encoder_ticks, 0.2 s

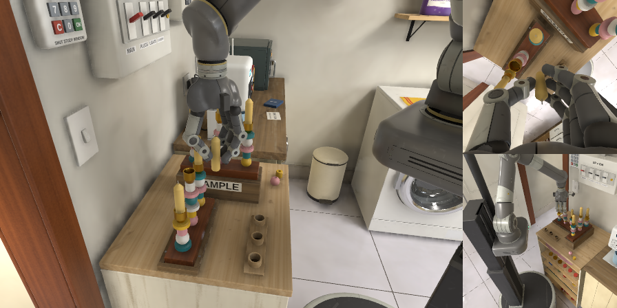R joints -81 36 -45 109 17 59 108, 420 361 244, -1 -2 -100, -24 -97 2, 16, tips 0 -19 175, 30 12 177, 0 20 178, -30 12 177. Torso joints 891. Base. Camera -44 728 564, 65 -59 -48, -66 -75 2
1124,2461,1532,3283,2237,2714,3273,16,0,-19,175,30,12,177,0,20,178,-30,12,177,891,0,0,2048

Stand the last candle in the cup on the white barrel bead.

1138,2508,1532,3162,2185,2824,3296,1,0,-14,173,30,13,177,0,13,176,-30,13,177,891,0,0,2048
